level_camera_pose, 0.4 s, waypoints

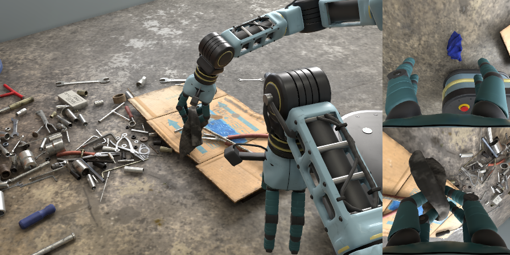R -22 644 955, -34 93 12, -91 -35 20, 1, tips 18 -18 129, 19 -1 130, -19 7 133, -19 -8 133. L 132 507 471, 0 100 0, 11 0 99, 112, tips 19 66 131, 19 -66 131, -19 -66 131, -19 66 131. Camera 813, -1 58 81, 100 2 0
R495661489466593512409465520001t500500500i500500500m500500500r500500500 L533627368500600500511500599112t500500500i500500500m500500500r500500500

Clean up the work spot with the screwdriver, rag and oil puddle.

R495661489466594512409465520000t501520491i500471477m500464473r500537473
